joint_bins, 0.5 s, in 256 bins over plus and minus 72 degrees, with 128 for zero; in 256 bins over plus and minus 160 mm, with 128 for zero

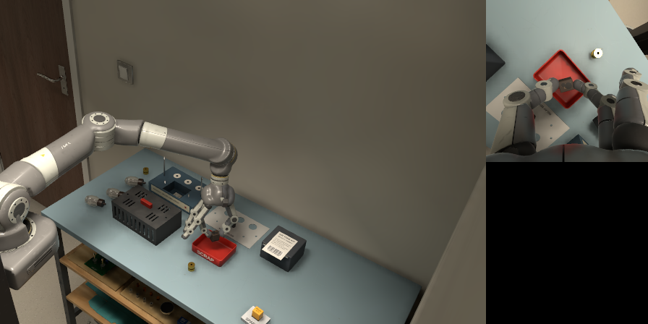R joints -1 87 -80 74 34 97 138, 514 -422 98, -32 -12 -94, -53 84 8, 25, tips 0 -27 175, 30 106 172, 0 21 178, -30 94 177. Torso joints 873. Base. Camera -629 -861 1272, 77 25 -58, 37 -93 9

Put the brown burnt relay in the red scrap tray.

129 134 131 126 134 123 132 16 128 128 128 128 128 128 128 128 128 128 128 128 128 128 128 128
